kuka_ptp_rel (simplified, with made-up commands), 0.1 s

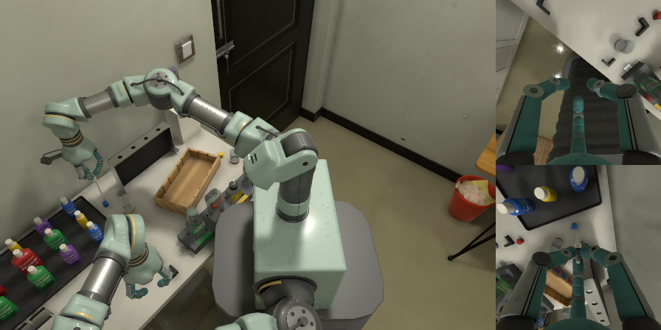R joints 107 34 -113 63 -103 101 -98, 618 -310 1062, 0 0 -100, 2 -100 0, 7, tips 0 -11 147, 10 6 146, -11 6 146. L joints 113 24 -99 124 -100 94 7, 361 59 1089, 0 0 -100, 46 -89 0, 31, tips 0 23 146, 20 -12 146, -20 -12 146. Torso joints 414. Base. Camera 108 416 1958, 1 -64 -77, -100 0 -2

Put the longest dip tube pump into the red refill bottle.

R: PTP_REL {A1 0.00, A2 -0.03, A3 0.01, A4 0.03, A5 0.00, A6 -0.01, A7 0.06}
R: GRIP(0.0)
L: GRIP(30.5)
